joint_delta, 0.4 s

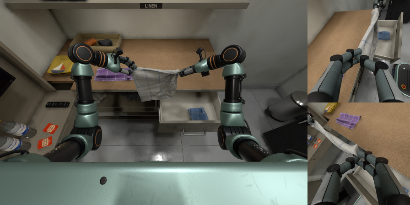R joints 28 13 102 55 -99 76, 583 -153 1007, 32 65 -69, 64 -69 -35, 0, tips 0 -6 145, 12 4 147, -12 0 145. L joints 28 5 109 48 -98 34, 582 103 1044, 40 -67 -62, -92 -30 -27, 0, tips 0 -1 142, 12 -1 145, -12 -2 144. Torso joints 705. Base. Head 0 58. Camera 123 0 1452, 53 0 -85, 0 -100 0

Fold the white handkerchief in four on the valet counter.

R515467500420448382501t500522487i500479488m500486492 L502480501452479475500t500484490i500517491m500514492 B500500500 E500499
